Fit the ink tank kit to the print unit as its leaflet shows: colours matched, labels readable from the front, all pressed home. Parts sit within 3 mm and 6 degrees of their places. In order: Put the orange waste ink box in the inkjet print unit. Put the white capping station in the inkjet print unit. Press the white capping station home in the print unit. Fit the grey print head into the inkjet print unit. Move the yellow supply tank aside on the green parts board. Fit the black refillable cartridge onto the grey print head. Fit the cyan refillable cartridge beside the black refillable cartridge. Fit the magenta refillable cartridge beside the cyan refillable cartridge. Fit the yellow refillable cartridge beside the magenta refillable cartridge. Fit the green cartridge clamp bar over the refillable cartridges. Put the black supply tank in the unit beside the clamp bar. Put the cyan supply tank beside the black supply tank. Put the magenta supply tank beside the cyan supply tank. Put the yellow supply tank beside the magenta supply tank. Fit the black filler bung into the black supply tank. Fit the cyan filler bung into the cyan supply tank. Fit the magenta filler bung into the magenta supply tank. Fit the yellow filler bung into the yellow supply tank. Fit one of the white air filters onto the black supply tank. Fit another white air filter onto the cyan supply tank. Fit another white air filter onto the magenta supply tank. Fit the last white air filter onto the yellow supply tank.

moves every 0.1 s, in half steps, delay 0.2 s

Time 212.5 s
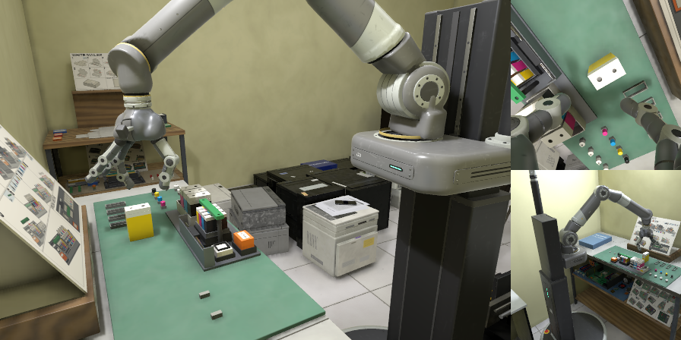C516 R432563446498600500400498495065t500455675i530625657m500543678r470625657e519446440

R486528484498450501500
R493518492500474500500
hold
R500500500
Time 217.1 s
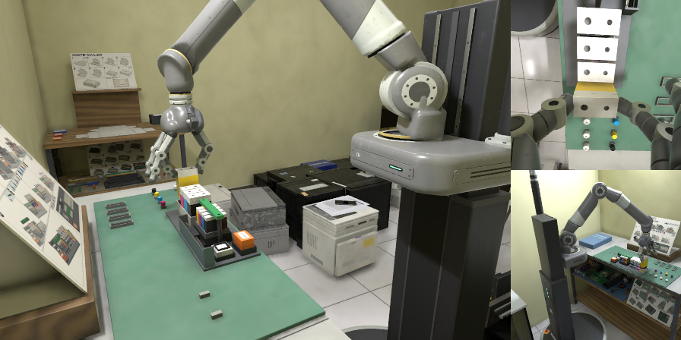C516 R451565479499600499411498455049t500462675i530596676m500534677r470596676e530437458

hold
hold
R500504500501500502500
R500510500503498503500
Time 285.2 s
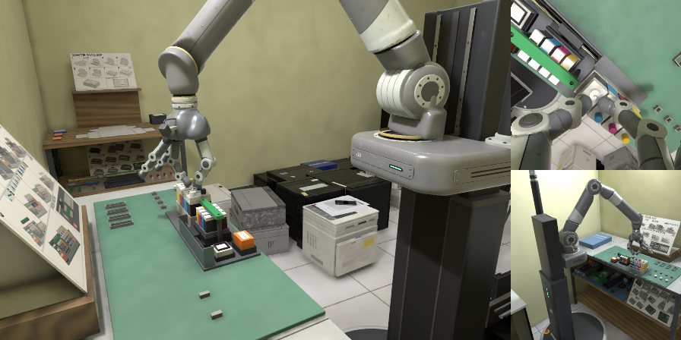C516 R459565455500600499408501539003t500484675i530625657m500510678r470624657e534433440

R500504500t500504500
R500506500t500504501
R500506500t500504500
R500506500t500502499i500499501m500495498r500499501
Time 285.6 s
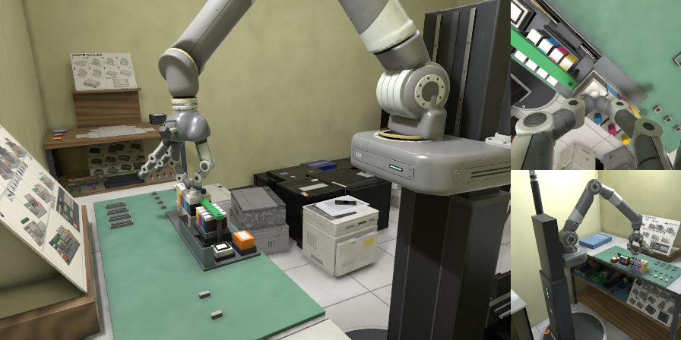C516 R459566455500600500408500539000t500487676i530625657m500508679r470624657e534433440

R500506500t500503498i500495504m500493497r500494505
R500508500i500494505r500493506
R500508500t500504498i500494505m500491497r500492506
R502510499i500495504m500493498r500496503
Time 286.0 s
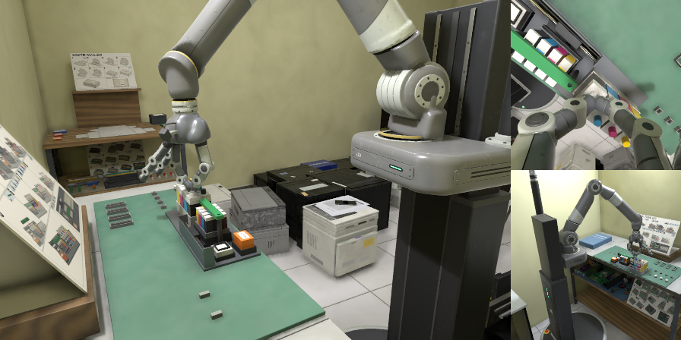C516 R459567455500600500408500539000t500489675i530621660m500505677r470620661e533434440

R502514499i500497502r500499501
R502516499i500499501
R502518499i500501499
R502518499
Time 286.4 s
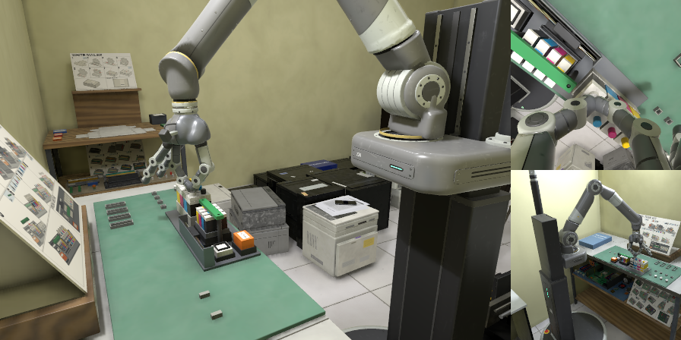C516 R459567455499600500408499539000t500489675i530616664m500504677r470617663e533434440

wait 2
R504500499t500502500m500497499
R503482501t500501500m500499500
R499462509t500497500i500501499m500505500r500501499
R493448523500502500500t500488500i500504497m500514500r500504496
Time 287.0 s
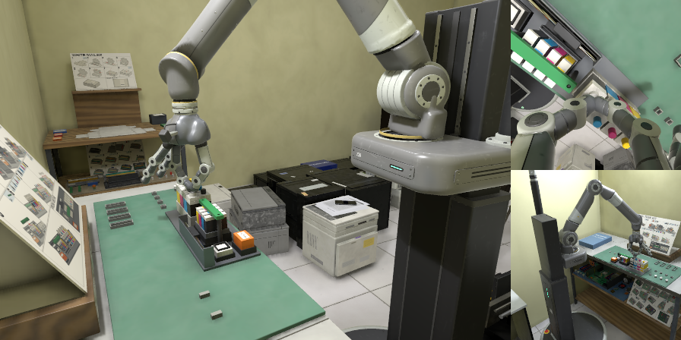C516 R459567455499600500408499539000t500489675i530617663m500505678r470617663e533434440

R481458555501506502500t500486500i500506496m500516499r500506495
R471478586501508502500i500505496m500513500r500506495
R463500606501510502500i500503498
R461516613501512502500i500502498r500502498
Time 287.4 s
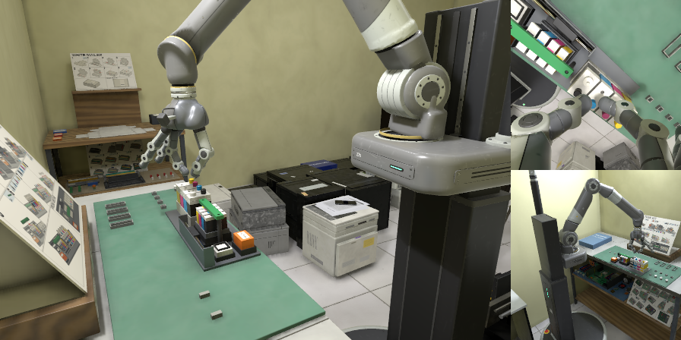C516 R457558461499600501409499541013t500480675i530622660m500516678r470620661e536432442

R461530613501512504500
R464544610503510503500r500501499
R469562600503510503500
R472576586501508504500
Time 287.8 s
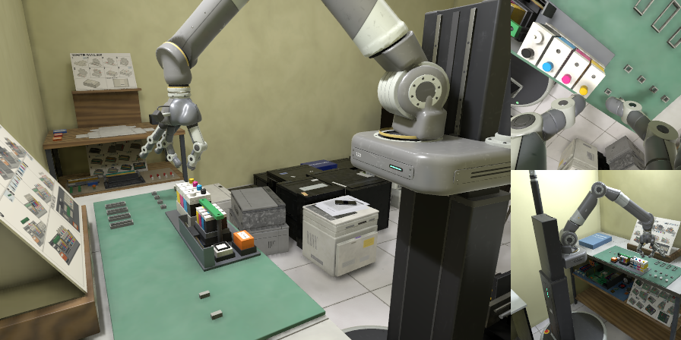C516 R449561486498600501413497549026t500474675i530624657m500523678r470624657e527438451

R480580560501506504500
R487574536
R494554515
R499530503
